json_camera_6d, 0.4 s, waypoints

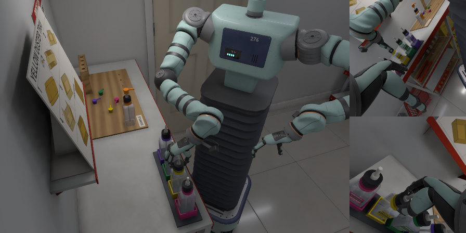R 14 165 893, -1 76 65, -99 10 -14, 29, tips 13 18 104, 18 60 106, 4 59 105. L 334 132 924, -1 76 65, 100 -2 4, 81, tips 13 10 103, 18 -89 104, 3 -90 105. Base. Camera 879, 1 -76 -65
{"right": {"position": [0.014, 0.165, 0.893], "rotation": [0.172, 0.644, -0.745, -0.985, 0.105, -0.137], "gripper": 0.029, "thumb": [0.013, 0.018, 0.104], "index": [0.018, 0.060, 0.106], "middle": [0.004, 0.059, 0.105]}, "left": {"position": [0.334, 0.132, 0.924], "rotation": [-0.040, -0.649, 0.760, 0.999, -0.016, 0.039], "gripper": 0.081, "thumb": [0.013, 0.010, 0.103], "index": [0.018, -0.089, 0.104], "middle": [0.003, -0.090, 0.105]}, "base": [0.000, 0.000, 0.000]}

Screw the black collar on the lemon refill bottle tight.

{"right": {"position": [0.014, 0.166, 0.893], "rotation": [0.255, 0.636, -0.729, -0.967, 0.159, -0.200], "gripper": 0.036, "thumb": [0.013, 0.013, 0.105], "index": [0.018, 0.062, 0.106], "middle": [0.003, 0.063, 0.105]}, "left": {"position": [0.334, 0.132, 0.924], "rotation": [-0.040, -0.648, 0.760, 0.999, -0.016, 0.039], "gripper": 0.081, "thumb": [0.013, 0.010, 0.103], "index": [0.018, -0.089, 0.104], "middle": [0.003, -0.090, 0.105]}, "base": [0.000, 0.000, 0.000]}
